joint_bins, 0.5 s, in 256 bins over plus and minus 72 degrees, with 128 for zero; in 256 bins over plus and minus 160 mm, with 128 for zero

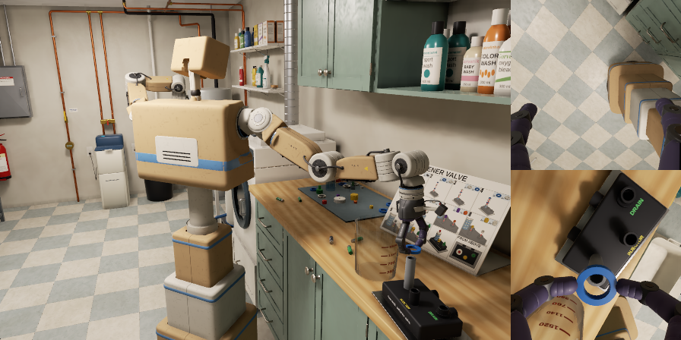R joints -31 58 121 45 19 -101 77, -164 -812 163, -4 -11 -99, -93 37 0, 37, tips 0 -26 130, 0 27 130. L joints 132 48 -122 106 -84 26 -129, 365 366 276, 0 0 -100, 0 -100 0, 126, tips 0 75 146, 0 -74 147. Torso joints 618. Base. Camera -1166 -889 642, 85 46 -26, 47 -88 -2

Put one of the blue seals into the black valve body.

131 126 126 128 128 130 128 44 128 128 128 128 128 128 128 128 128 128 128 128 128 255 128 128 128 128 128 128 128 128 128 128
